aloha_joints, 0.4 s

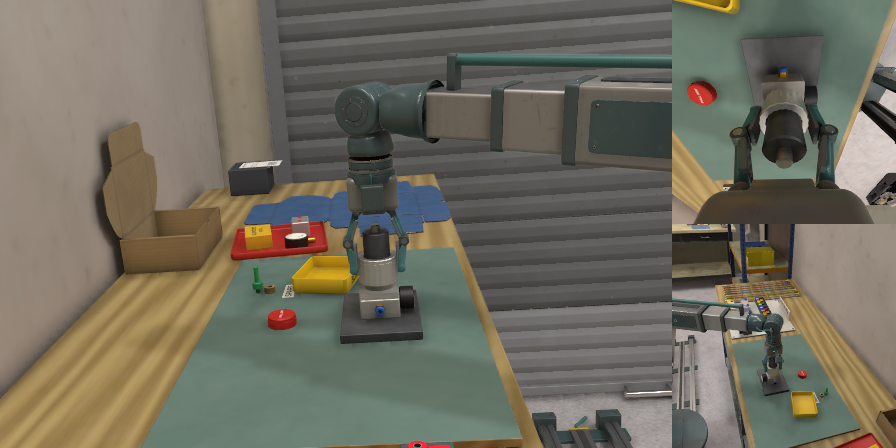R joints 29 93 70 74 0 -93 -119, 579 -291 101, 0 0 -100, -100 -1 0, 55. Torso joints 668. Camera 557 742 447, 7 -96 -26, -100 -5 -8
[0.503, 1.623, 0.070, 0.074, 0.002, -1.623, -2.082, 0.58, 0.668]

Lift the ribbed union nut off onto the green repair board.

[0.502, 1.625, 0.070, 0.075, 0.000, -1.627, -2.908, 0.46, 0.668]
